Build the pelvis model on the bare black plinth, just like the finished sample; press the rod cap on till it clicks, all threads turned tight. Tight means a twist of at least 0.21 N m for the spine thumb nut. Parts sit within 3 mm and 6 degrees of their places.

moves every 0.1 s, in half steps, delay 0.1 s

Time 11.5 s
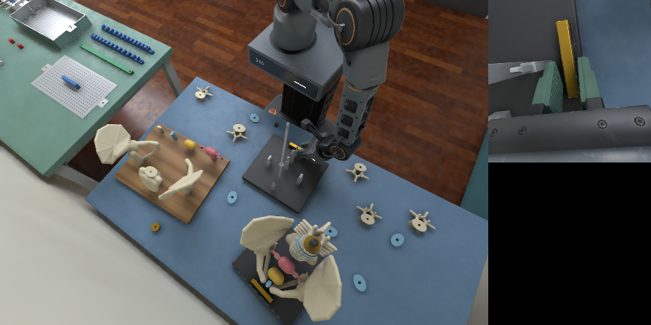C566 R539709351453582534558499582021e554586361

R522456485
R516468491
R507486495
hold
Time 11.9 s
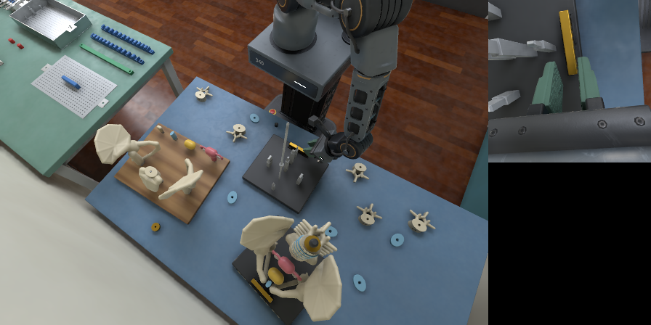C566 R543701348453582533557499582022e555582363

hold
hold
R502476504498498490523
R498450511497494479500
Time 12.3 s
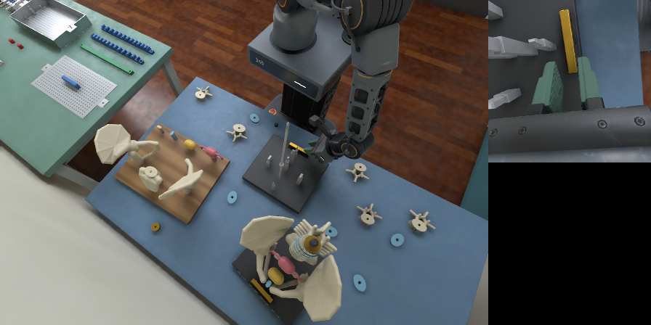C566 R544700348454582533557499582022e555582363

R470432527495492466500
R437428541493494459500
R403444540492498461500
R380468533494502468500
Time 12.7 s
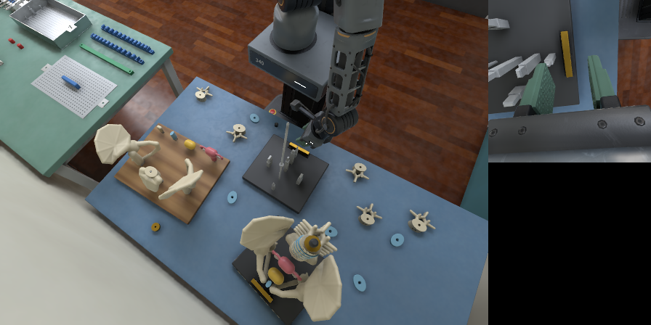C566 R531685355479594526551488585045e537559374

R369488518494504476500
R363500504493504483500
R361504497492502488500
R361506491492500491500
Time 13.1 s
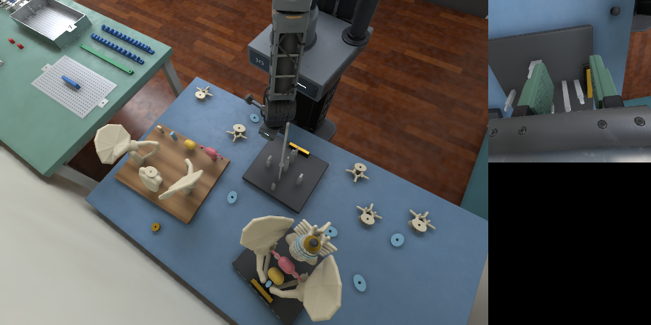C566 R506683357493597522551485584045e520556378

R360508486491502495500
R360508486489502498500
R357508486486504501500
R359510490486504501500
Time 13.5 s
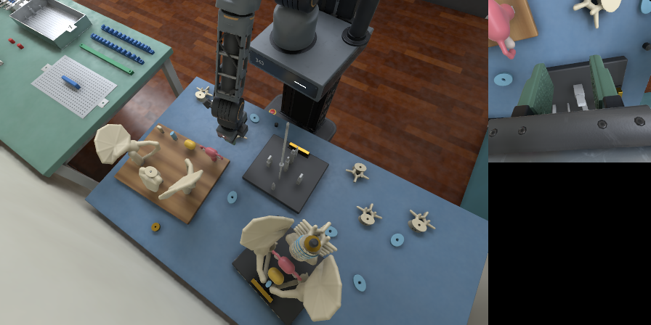C566 R475685354498599514552489585045e500560382

R361520497487502499500
R366532504489500501500
R376548513490500499500
R394558521493498499500
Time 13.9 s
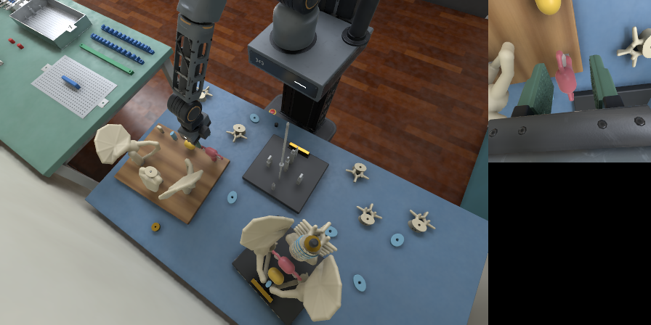C566 R446690354499600504553497585045e484569386

R423554520494498500500
R453542514496498499500
R476524506
hold
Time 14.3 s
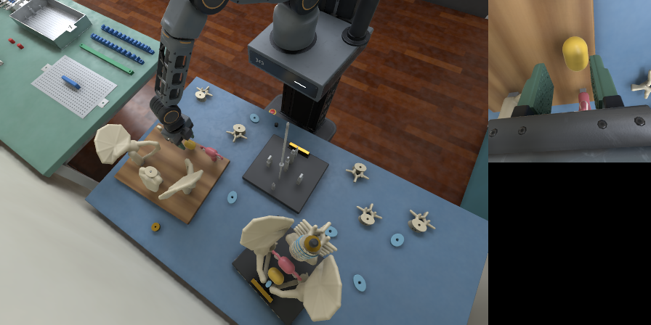C566 R431700358500600500552500586045e472581389

hold
hold
hold
R507524501499500499500
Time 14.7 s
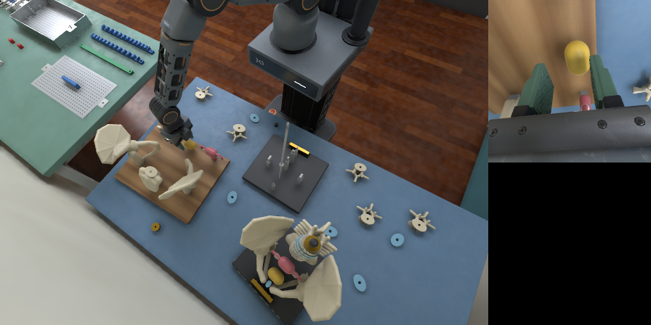C566 R431700358500600500552500586045e472582389

R514548502
R514552505
R509540505
R504522504
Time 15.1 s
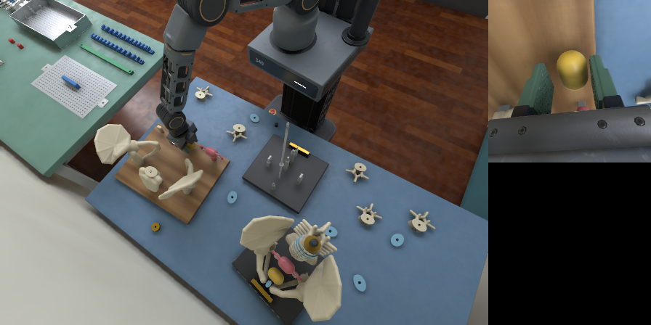C566 R433710359501600500552500586045e470589387

R501506501
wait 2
R500500500500500500460
R500500500500500500460
R500500500500500500460
